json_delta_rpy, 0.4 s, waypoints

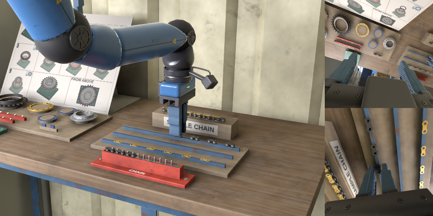R 536 -410 37, 0 -1 -100, -98 17 0, 16. L 616 -67 294, 0 0 -100, 0 -100 0, 94. Base. Camera -433 -676 420, 91 29 -31, 30 -95 0

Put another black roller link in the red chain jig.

{"right": {"position": {"x": 0.5, "y": -0.2, "z": -4.5}, "grip": 0.07}, "base": {"forward": 0.2, "left": 0.0, "turn_left": 0.0}}
